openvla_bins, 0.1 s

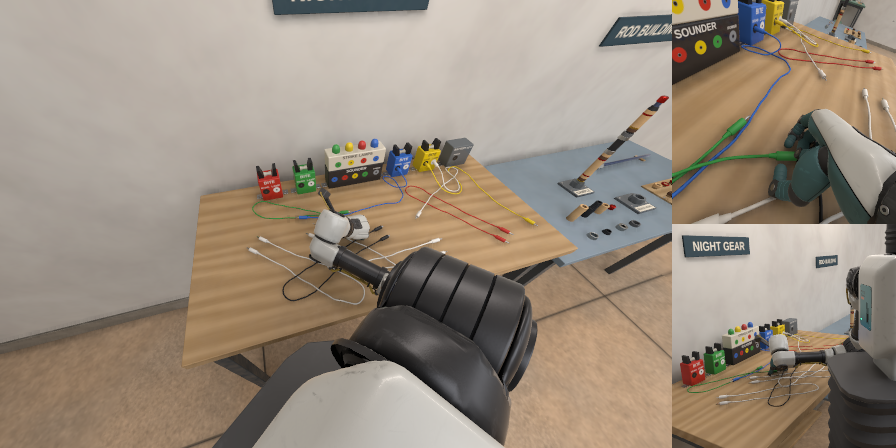R 49 23 811, -16 32 93, 92 -29 26, 14, tips 17 26 106, 17 66 108, 6 44 70, -10 40 62, -22 40 55. Base. Head -51 49. Camera 627, 1 -65 -76

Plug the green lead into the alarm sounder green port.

127 122 124 125 123 119 39 128 129 128 128 128 128 128 128 128 128 128 129 128 128 128 128 128 128 128 128
